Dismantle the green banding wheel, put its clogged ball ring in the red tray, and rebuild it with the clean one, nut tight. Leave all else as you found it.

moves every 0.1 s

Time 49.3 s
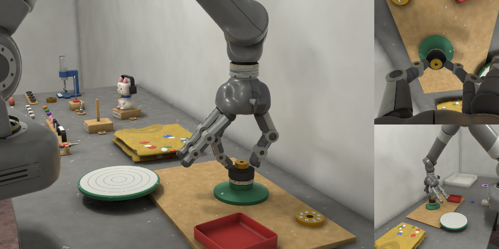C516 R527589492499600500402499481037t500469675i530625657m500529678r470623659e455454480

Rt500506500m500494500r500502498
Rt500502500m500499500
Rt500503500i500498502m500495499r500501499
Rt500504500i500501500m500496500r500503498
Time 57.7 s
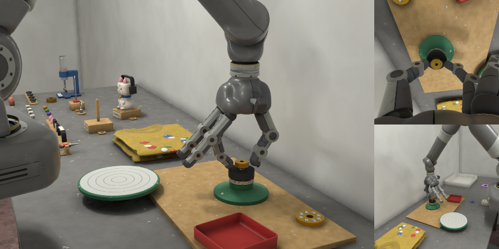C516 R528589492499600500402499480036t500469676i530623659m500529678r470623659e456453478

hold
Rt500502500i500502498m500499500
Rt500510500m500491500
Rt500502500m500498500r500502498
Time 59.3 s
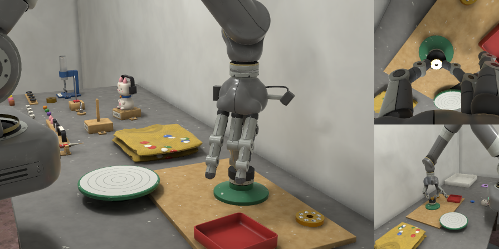C516 R528589492500600499469499405025t500475676i530604672m500522677r470606671e461451470

R500499499501444500500
R500499499500443500500i500496502r500495502
R500500500500443500500i500496502r500496502
R500500500500444500500i500496502r500496502e511499481
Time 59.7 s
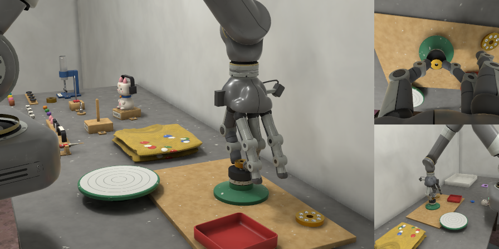C516 R528589492500600500553499415024t500475676i530599675m500523677r470600674e465449463

R500499500500444500500r500495502
R500499500500444500500
R500500500500444500500i500498501r500497501
R500500500500444501500
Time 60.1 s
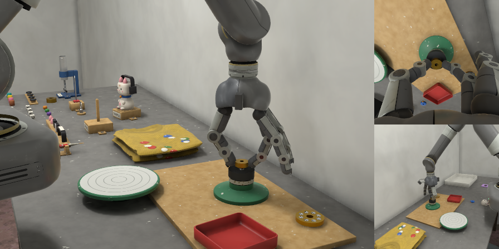C516 R528589492501600500599499486025t500475676i530596676m500523677r470595676e469449455

R500500500500444501500
R500500500500444500500
R500499500500445500500
R501500500500446500500
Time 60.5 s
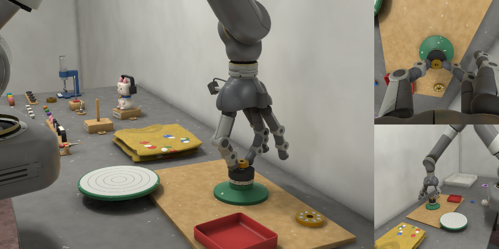C516 R528589492501600500575500566024t500475676i530596676m500523677r470595676e472450449

R500500500500447500500
R500499500500447500500
R500500501500447501500e512505483
R500500500500446501500
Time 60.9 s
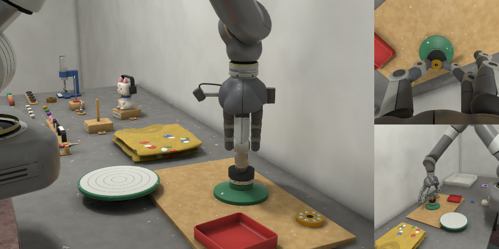C516 R528588492500600500502500600025t500475676i530596676m500523677r470595676e476451442

R500500500500446500500
R499500501500447500500
R500500501500447500500
R500500500500446500500
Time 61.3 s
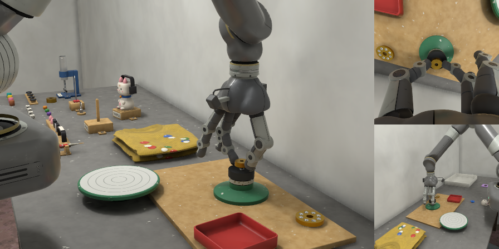C516 R528588492500600500435500576025t500475676i530596676m500523677r470595676e480454435

R499500500500447500500
R499500500500448500500
R499500500500449500500e510509485
R499500500500449500500e516516475
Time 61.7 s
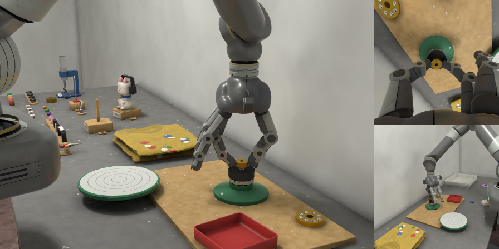C516 R528588492500600500400500496024t500475676i530596676m500522677r470595676e484457429

R499500500500450501500e523526465
R499500500500467501500e518523473
R499500500500488500500
hold
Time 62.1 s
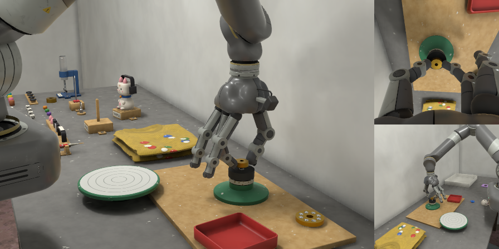C516 R528588492500600500410500457024t500475676i530596676m500522677r470595676e491465419

hold
R499499500t500508497m500489496
Rt500503499m500495499
Rt500499500m500501500
R499499500500503500500t500498500m500502500
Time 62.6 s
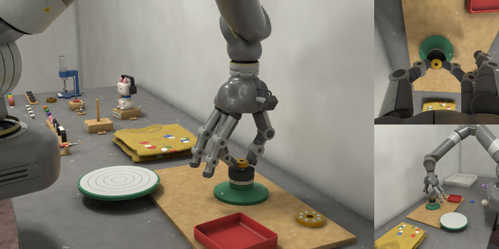C516 R528588492499600500410499457026t500473676i530596676m500523678r470595676e490465419

R499500500500522500500t500497500m500503500e489485518
R499501500500542500500t500497500m500504500e479474534
R500500501500550500500t500497500
R501499500500551500500
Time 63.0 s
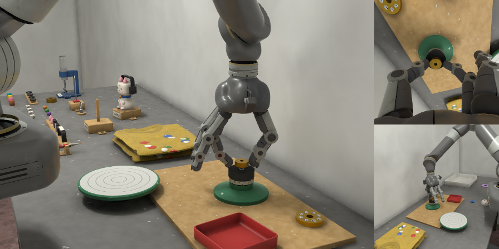C516 R527588493499600500400499509034t500470676i530596676m500527678r470595676e485457429

R502500499500552500500
R500500501500552500500i500513493m500501500r500513493
R499499501500553500500i500520488r500520489
R500499500500554500500i500520487m500501500r500520488
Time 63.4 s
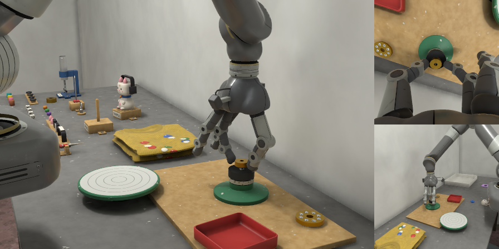C516 R527588493499600501438499579036t500469676i530606671m500528678r470606671e481454435

R501500500500553500500i500515489m500501500r500517488
R500500500500553500500i500511491r500511491
R500500500500553500500i500508494r500508494
R500500500500553500500i500505496
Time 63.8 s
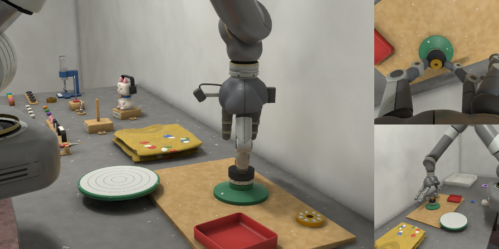C516 R528588492500600501516499599037t500469676i530622659m500529678r470622659e476451442

R501500500500553500500r500502498
R501499500500553500500
R500499499500553500500i500502498
R500500499500555500500
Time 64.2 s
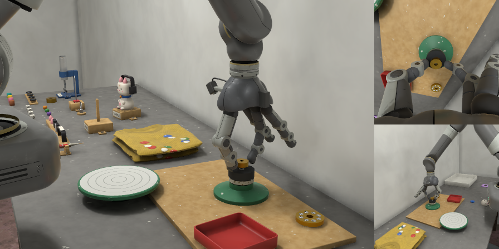C516 R528588492501600501584499555037t500469676i530622660m500529678r470624657e472450448

R500501500500556500500
R500500500500556500500
R499499500500556500500
R499499499500555500500
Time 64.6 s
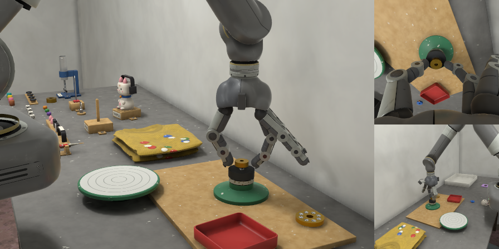C516 R528588492501600500596500471037t500469676i530622659m500529678r470624657e468449456

R500500499500555500500e493500513
R500501500500556500500
R500500500500556500500
R499500500499556500500
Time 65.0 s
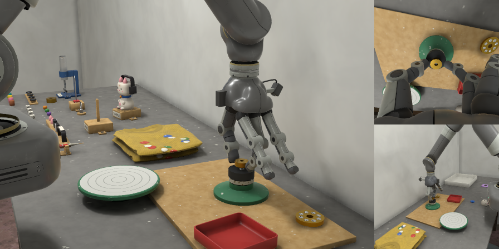C516 R528588492500600500540500408037t500469676i530622659m500529678r470624657e465449462

R499500500499556500500
R500500500500556500500
R499500500500556500500e492503513
R499500500500556500500
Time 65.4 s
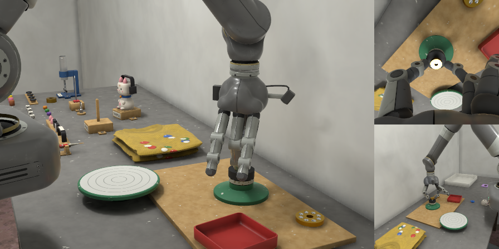C516 R528588492499600500455500411037t500469676i530622659m500529678r470624657e461450469

R500500500500555500500
R500500501499555500500
R500500501499550500500
R500500500500530500500
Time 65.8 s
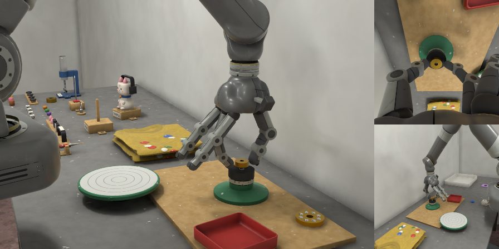C516 R528588492499600500404499473037t500469676i530622659m500529678r470624657e456453477

hold
hold
hold
Rt500506499i500502498m500496500
